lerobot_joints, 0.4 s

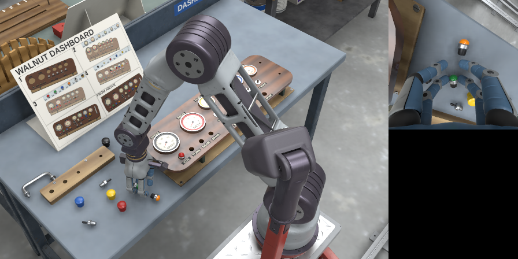R joints -20 31 125 1 25 -100, 680 150 25, -2 0 -100, -48 87 1, 20, tips 19 -18 147, 18 18 147, -18 16 149, -18 -16 149. Torso joints 441. Base. Camera 0 625 1184, 46 -48 -74, -72 -69 0
{"j1.pos": -19.9, "j2.pos": 31.1, "j3.pos": 124.9, "j4.pos": 0.6, "j5.pos": 24.9, "j6.pos": -99.7, "grip.pos": 16, "thumb_x.pos": 18.6, "thumb_y.pos": -17.6, "thumb_z.pos": 146.6, "index_x.pos": 18.4, "index_y.pos": 18.4, "index_z.pos": 146.8, "middle_x.pos": -18.4, "middle_y.pos": 16.3, "middle_z.pos": 148.9, "ring_x.pos": -18.4, "ring_y.pos": -16.2, "ring_z.pos": 149.1, "t1.pos": 441.3, "forward.pos": 0.0, "left.pos": 0.0, "turn_left.pos": 0.0}

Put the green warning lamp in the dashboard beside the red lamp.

{"j1.pos": -13.2, "j2.pos": 28.2, "j3.pos": 116.6, "j4.pos": 9.6, "j5.pos": 49.4, "j6.pos": -93.6, "grip.pos": 16, "thumb_x.pos": 18.6, "thumb_y.pos": -18.2, "thumb_z.pos": 147.3, "index_x.pos": 18.4, "index_y.pos": 18.2, "index_z.pos": 146.8, "middle_x.pos": -18.4, "middle_y.pos": 0.8, "middle_z.pos": 143.4, "ring_x.pos": -18.4, "ring_y.pos": -0.7, "ring_z.pos": 143.5, "t1.pos": 441.4, "forward.pos": 0.0, "left.pos": -0.1, "turn_left.pos": 0.0}
